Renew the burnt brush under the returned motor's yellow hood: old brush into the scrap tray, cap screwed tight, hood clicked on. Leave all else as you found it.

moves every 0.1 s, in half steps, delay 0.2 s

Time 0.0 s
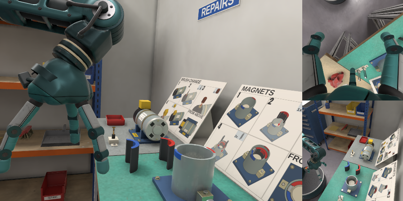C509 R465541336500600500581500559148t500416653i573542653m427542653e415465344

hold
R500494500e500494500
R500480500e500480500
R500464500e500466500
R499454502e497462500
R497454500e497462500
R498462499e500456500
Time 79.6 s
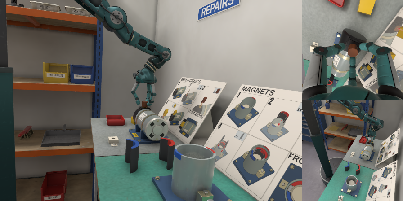C509 R497541495500600500592500539043t500470653i525515652m474515652e460451479

R497502500498390499500
R500500500500388500500
R500502500501388498500
R499502502500390497500
R497502500500390497500
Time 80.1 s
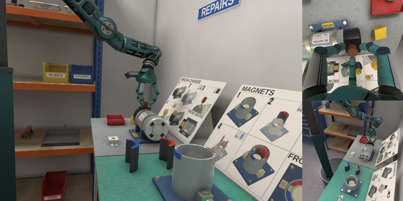C509 R497541495499600500514500599043t500470653i525515652m474515652e443469479

R498500499500388500500
R498500499500388500500
R500500500501392498500
R500500500501426498500
R501500498501470498500
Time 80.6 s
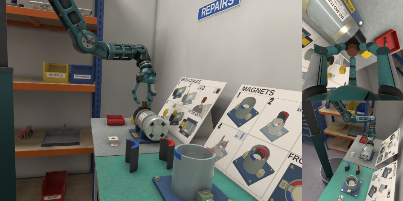C509 R497541495499600500422500563043t500470653i525515652m474515652e427482470

hold
R499502502500500500500
Rt500502500i500500501m501499500
R498500499500502500500t500507500i495497501m506496500
Rt500512500i490494500m510494500
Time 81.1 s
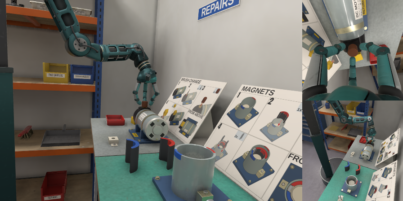C509 R497541495500600499410500543043t500470653i525515652m474515652e425483468

R500500500500504500500t500512500i489494500m510494500
R499500502500504500500t500503499i496498498m504498499
R499500502500504500500t500513493i484491490m517490490
R500502500500506500500t500525485i470483478m530483478
R500500500500538500500t500524486i473484481m528484480
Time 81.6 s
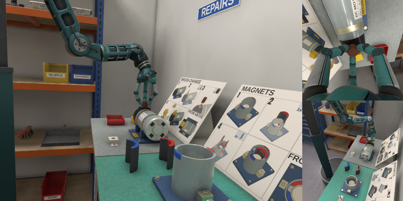C509 R497541495500600500411500546026t500479653i518510653m482511653e425483469

R500498500500582500500t500522487i474485482
R499498502500606500500t500523487i473484481m529483480
R499498502500610500500t500526484i469482477m532481475
R499498502500610500500t500529482i466480473m535480471
R500496500499612502500t500530481i465479471m536479470
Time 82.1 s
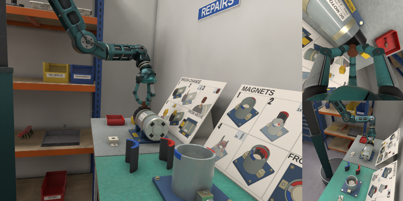C509 R497541495500600500453500588021t500481651i516509651m483510651e435476476

R500496500499612502500
R500496500500612500500m536479469
R500496500500610500500
R500496500500610500500
R500496500500608500500e560430490
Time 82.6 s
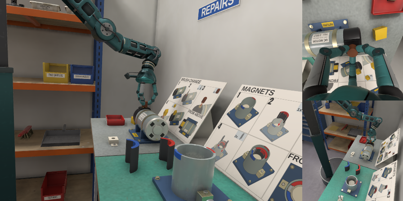C509 R497541495500600500552500586021t500481651i516509651m483510651e453459481

R500496500500604500500
R500496500502604501500
R500496500503608500500
R500496500501610498500
R500498500500610500500
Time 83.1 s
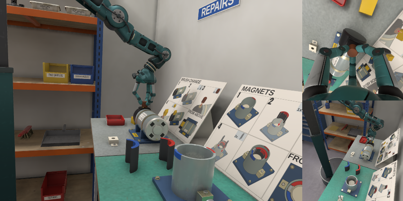C509 R497541495500600500600500504021t500481651i516509651m483510651e457459473

R500498500500612500500
R500498500501612498500
R498498499501612498500
R498498499501610498500
R498498499500610500500
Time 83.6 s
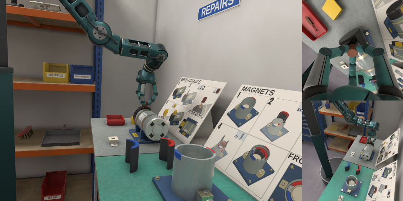C509 R497541495500600499546499411021t500481651i516509651m484510651e442475462

R498498499500612500500
R498498499498612499500
R498498499498610499500
R500496500500582497500i466479472m536478470
R500496500500538497500i466479472m536478470
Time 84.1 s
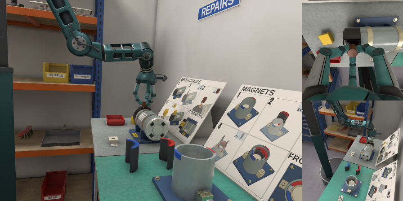C509 R497541495499600500456499410021t500481651i516509651m484509651e425485460

Rm536478469
Rt500530480m535478469
Rt500524486i472483480m529481478
Rt500512494i485491492m515490491
Rt500499500i499500500m501500500
R500498500500498500500i501500500m499500500
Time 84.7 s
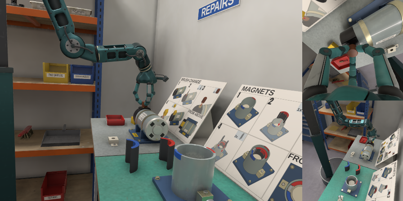C509 R497541495500600500434500425021t500481651i516509651m483510651e423485460

R500498500500496500500t500499500i501501500m499500500
R500500500500496500500t500499499i501501499m499500499
R500500500500496500500t500497500i502501499m498501499
R498500499499468502500t500493501i506504500m494504500
R498500499499426502500t500493501m493504500
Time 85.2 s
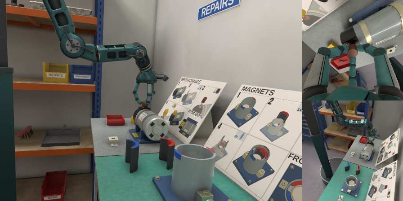C509 R497541495500600500436500423028t500478651i519511651m480511652e423485460

R498500499500398500500i505503501m495503501
R500500500502390501500t500497501
R502500501502388501500
R502500501502390501500
R500500500499390502500i501501501
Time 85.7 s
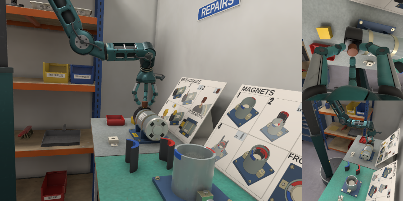C509 R497541495501600499518499402042t500471653i525514652m474515652e436479461

R500498500499388502500
R499498502499388502500
R499498502502390501500
R499498502502390501500
R500498500499390502500
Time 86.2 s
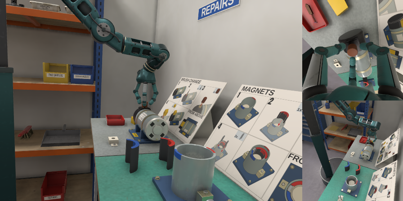C509 R497541495501600500593499464043t500470653i526515653m474515652e453465469

R499498502497390500500e540418556
R499498502500390500500
R499498502500392500500
R499500502500392500500
R497500500498390499500
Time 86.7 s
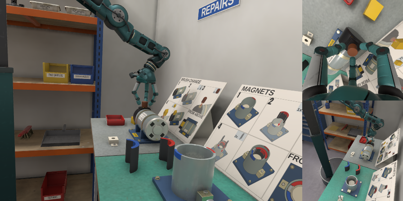C509 R497541495500600501580500560043t500470653i526515653m474515652e458453480

R497500500498388499500
R499502502500390500500
R499502502500390500500
R498502499500388497500
R498500499501388498500
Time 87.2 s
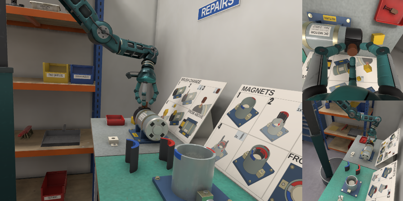C509 R497541495499600500490500600043t500470653i526515653m474515652e441471478

R498500499500414500500
R498500499498458499500
hold
hold
hold
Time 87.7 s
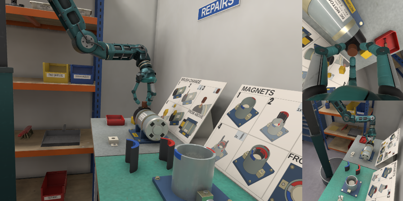C509 R497541495500600499435500576043t500470653i526515653m474515652e430479473

R500500500
Rt500507500i495497500m504497500
Rt500512500i490494500m509495500
R500500500500502500500t500513500i489494500m510494500
R500500500500504500500t500506499i490494499m510494500
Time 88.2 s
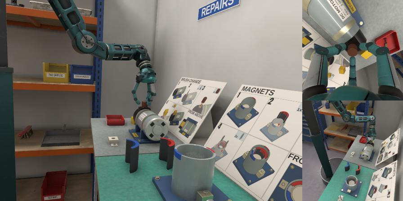C509 R497541495500600499436500577030t500478653i521512653m479512653e430479473

Rt500501499i494497499m501500500
R499500502500504500500t500514493i484491491m515491491
R499502502500528500500t500526486i471483479m529483479
R502502501500570500500t500534479i463479468m537478469
R502500501500600500500t500534478i462478467m538478468
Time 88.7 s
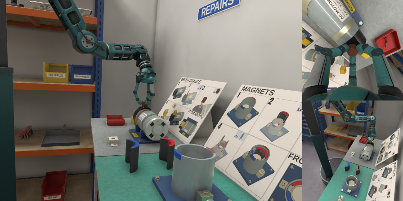C509 R497541495500600500444500583022t500481653i516509653m482510652e432478474

R500498503500610500500t500534478m538478468
R502498501500610500500
R502498501500612500500
R502498501500612500500
R502498501500612500500
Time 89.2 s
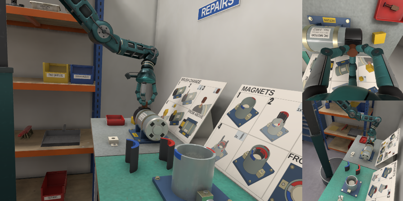C509 R497541495500600500536500593021t500482652i516509652m483510652e448464480

R501498498502612501500e561426488
R501498498503612500500
R501498498500612500500
R501498498500612500500
R501498498501612498500
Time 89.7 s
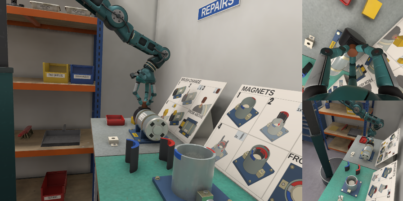C509 R497541495500600499599500517021t500482652i516509652m483510652e459454476

R501498498501612498500
R501498498501612498500
R500498497501612498500
R500498497501612498500
R500498497501612498500
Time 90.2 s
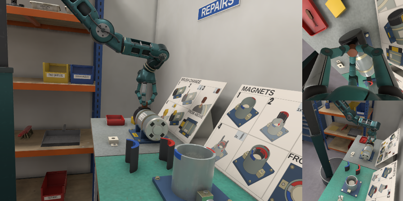C509 R497541495500600499565499424021t500482652i516509652m483510652e446472464

R498498499500612497500
R498498499500612497500
R498498499500612497500
R497498497500612497500
R497498500500586497500
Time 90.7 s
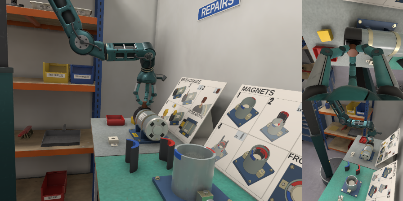C509 R497541495499600499468499405021t500482652i516509652m483510652e429483460

R497498500500542497500
R497498500500512497500
hold
Ri462478467m537477468
Rt500518491i478487487m521487487
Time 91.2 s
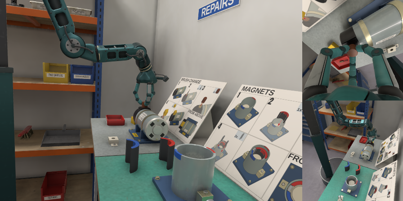C509 R497541495500600500434500425021t500482652i516509652m483510652e423485460

R497498500498498499500t500499500i499500500m501500500
R497498500498496499500i501500500m499500500
R500498500500496500500t500499500i501501500m499501500
R500500500500496500500t500499499i501500499m499501499
R500500500500496500500t500498499i501501499m498501499
R498500499500472500500t500491500i508504500m492504500
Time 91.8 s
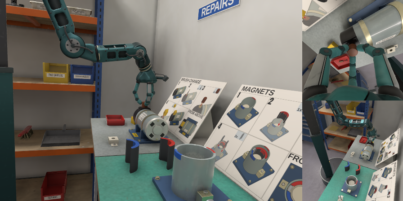C509 R497541495500600500435500424026t500479653i518511653m481511652e423485460

R498500499500430500500t500491500i509505500
R500500500500400500500i507504500m495503501
R503498500500390500500t500498500i503501500
R504498501500388500500
R503498500500388500500
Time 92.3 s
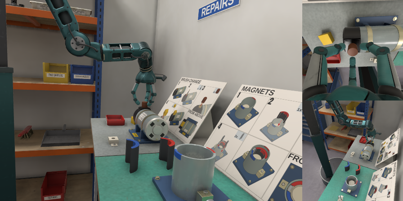C509 R496541495500600499495499400044t500470652i527515652m474515652e432482460

R500498500500390503500
R499498502500390503500
R502498501500388500500
R502498501500388500500
R499498502499390502500
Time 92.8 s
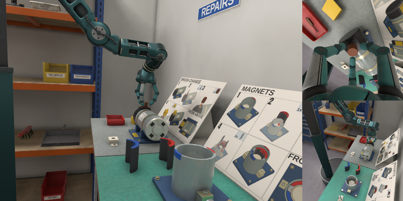C509 R497541495501600500583499444044t500470652i526515653m474515652e450468466

R499498502499390502500
R499498502500390500500e542420555
R499498502500392500500
R499498502500392500500e479508532
R499502502499392502500
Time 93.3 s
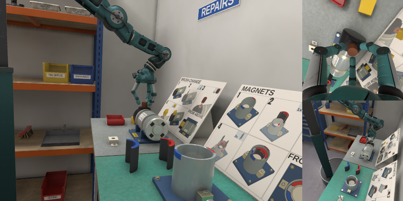C509 R497541495500600501591499541044t500470652i526515653m474515652e460450479

R497502500498390499500
R499500502500388497500
R496500499498390499500
R498500499498390499500
R498502499500388500500
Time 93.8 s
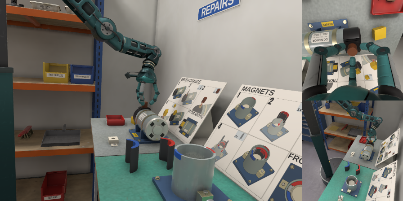C509 R497541495500600500512500599044t500470652i526515653m474515652e444467480

R500502500500388500500
R498500499500410500500
R498500499500454497500
R500502500501486498500
R499502502
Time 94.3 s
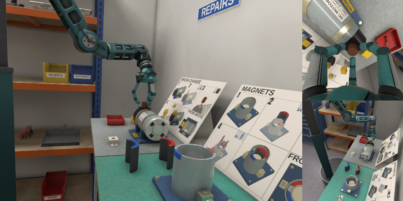C509 R497541495500600499436500577044t500470652i526515653m474515652e431479473

hold
hold
hold
hold
hold
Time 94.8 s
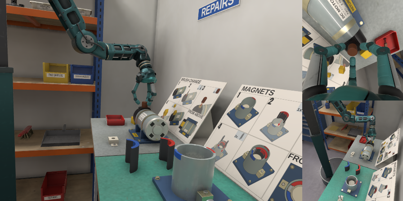C509 R497541495500600500435500576044t500470652i526515653m474515652e430479473

hold
R500500500500502500500t500505500i496497500m504498500
R500500500500504500500t500510500i491495500m509495500
Rt500512500i489494500m510494500
R499500502500502500500t500511500i490494500m510494500
R497500500500504500500t500508497i490494495m510494495
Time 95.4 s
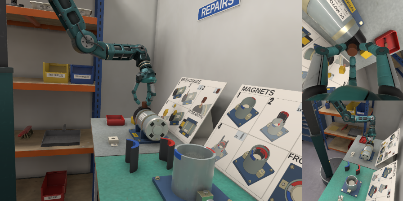C509 R497541495500600500436500577032t500477652i522512653m479512653e430479473

R497500500500512500500t500519489i477486484m524486484
R499502502500548500500t500530480i465480470m536479470
R499500502500588500500t500530480i466480471m536479470
R499498502500606500500t500531480i466480471m536479469
R499498502499610502500i466480471
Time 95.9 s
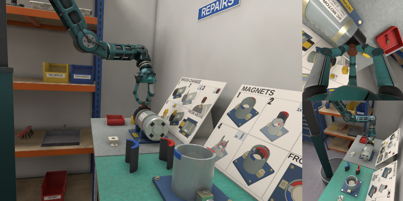C509 R497541495500600500457500590021t500481652i515509651m483510652e436475476

R499498502499612502500m536479469
R500496500500612500500
R500496500500612500500
R500496500502612501500
R498496499502612501500
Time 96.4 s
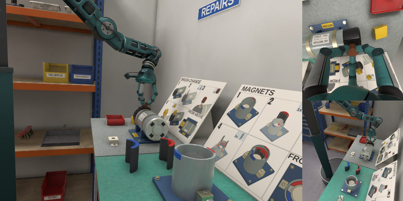C509 R497541495501600500555500584020t500481651i515509651m484510651e454458481

R498496499500612500500e517500467
R498496499500610500500
R498498499502610501500
R498498499503612500500
R498498499501612498500
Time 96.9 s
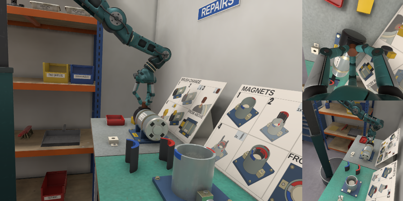C509 R497541495500600499600500496020t500482651i516509651m484510651e456459472

R498498499501610498500
R498498499500610500500
R498498499501612498500
R497498500500612497500
R497498500500612497500
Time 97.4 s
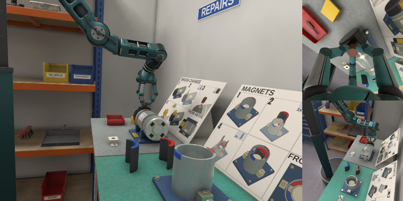C509 R497541495499600499548500412020t500481651i516509651m484509651e441476462

R497498500500612497500
R496498499500612497500
R497498497500606497500t500528481i463478469m536478468
R498498499500570497500m535478469
hold
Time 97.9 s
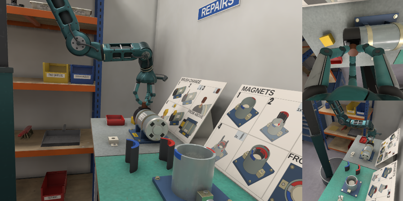C509 R497541495499600500451499413021t500483651i517510651m484509651e425484460

Rt500525484i462478469m535479470
hold
Rt500519489i469482479m529483479
R495498493t500507497i488493495m511494495
Rt500499500i500500501m500500501
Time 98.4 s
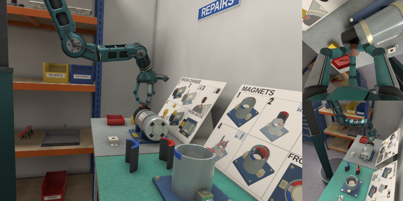C509 R497541496499600500435500424021t500485650i519511652m484509651e424485460

Rt500499500i501500500m499501500
Rt500499499i501501499m499501499
Rt500500499i501501499m498501499
Rt500496499i504502499m495503500
Rt500487501i509505500m489506501
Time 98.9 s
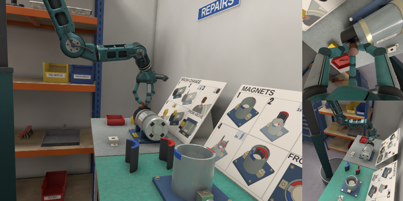C509 R496541496500600500434500425027t500480651i521512652m482510651e423485460

Rt500478501i513508500m485509501
Rt500476501i516509500m483510501
Rt500485501m487508501
Ri507504500m492505500
hold
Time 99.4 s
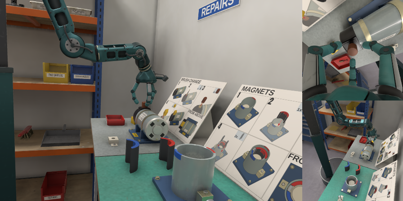C509 R496541495500600500434500425072t500454652i538522652m463522653e423485460

hold
hold
hold
R500498500
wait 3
R500496500
R500484500
R499470504
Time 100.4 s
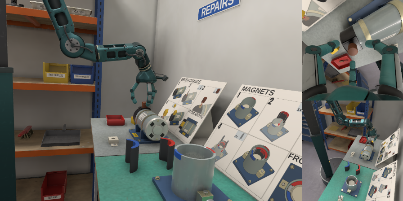C509 R496541495500600500434500425075t500453652i539523652m460523652e423485460

R489464530500496500500
R477466559500490500500
R470484584500486500500
R466506599500484500500
R465536593500484500500
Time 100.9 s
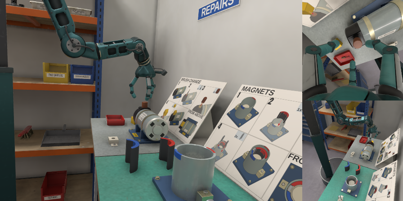C509 R494533504500600500438500422075t500453652i539523652m460523652e423484464

R473562577500486500500
R482584547502490501500
R491592524
R496578505
R500552500
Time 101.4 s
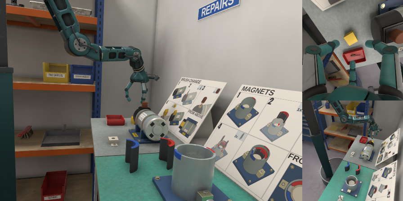C509 R487548523500600499447499415075t500453652i539523652m460523652e425482471

R501526498
hold
hold
hold
R501512498t500502500i499499500m501499500
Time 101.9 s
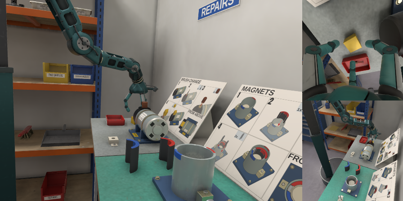C509 R487557524500600500447500415075t500453652i539523652m460523652e426481472

R500526500t500505499i494497499m506497499
R500542500t500502500i499499500m501499500
R500552500t500506499i493496499m507496499
R500546500t500499501i502501501m498501501
R500532500
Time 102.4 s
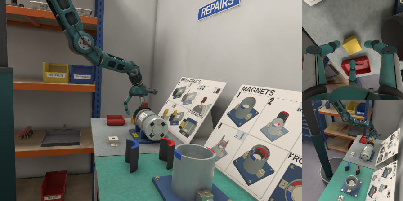C509 R487564523500600500447500415069t500457652i536521652m463521652e429479474

R498516499
hold
hold
R500500500
hold
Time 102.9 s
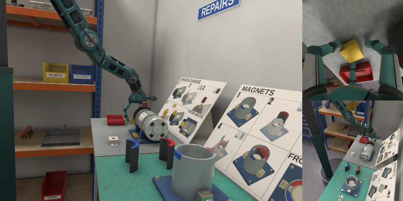C509 R487570523500600500447500415071t500456653i538522653m462522653e432477476

hold
hold
hold
Rt500506500i495497500m505497500
Rt500512500i490494500m510494500
Rt500513500i489494500m511494500
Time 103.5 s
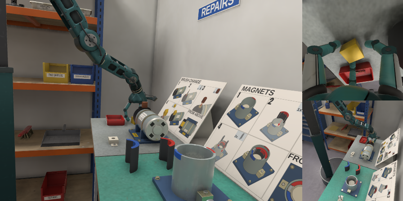C509 R487570523500600500447500415070t500457653i537522653m462522653e432477476

Rt500512500i489494500m511494500
Rt500505498i495497498m506497498
Rt500517493i481489491m522487490
Rt500529485i468482479m536479477
Rt500534482i464479475m541476472
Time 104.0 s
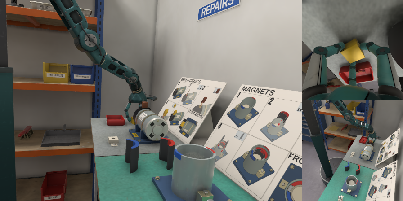C509 R487570523500600500447500415048t500468653i526515652m470517653e432477476

R500492500
R500476500i466481478
R500452500m541476472
R500424500
R500404500
